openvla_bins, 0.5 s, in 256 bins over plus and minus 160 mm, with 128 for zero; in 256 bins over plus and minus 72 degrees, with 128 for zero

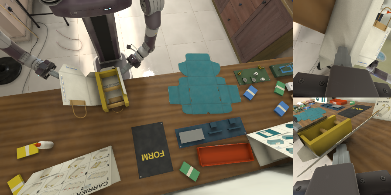R -477 -109 816, 86 48 15, -42 85 -33, 0. L -150 -169 931, -73 64 25, -32 1 -95, 0. Base. Camera 907, 8 -32 -94

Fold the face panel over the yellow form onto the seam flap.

198 121 94 134 113 126 0 128 128 128 128 128 128 0 128 128 128
